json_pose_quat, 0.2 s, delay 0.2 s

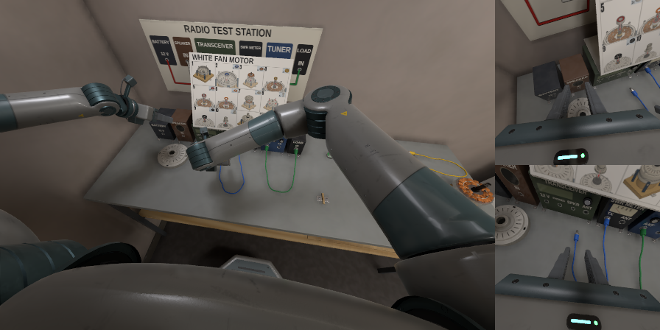R 544 206 89, 57 7 -82, 13 -99 0, 37. L 650 457 200, 65 -11 -75, -18 -98 0, 37. Base. Camera 128 15 663, 58 9 -81, 15 -99 0
{"right": {"position": [0.544, 0.206, 0.089], "rotation": [0.018, -0.952, -0.064, -0.298], "gripper": 0.037}, "left": {"position": [0.650, 0.457, 0.200], "rotation": [0.029, 0.931, -0.083, 0.354], "gripper": 0.037}, "base": [0.000, 0.000, 0.000]}

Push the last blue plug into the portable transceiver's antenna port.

{"right": {"position": [0.572, 0.212, 0.072], "rotation": [0.020, -0.951, -0.068, -0.301]}}
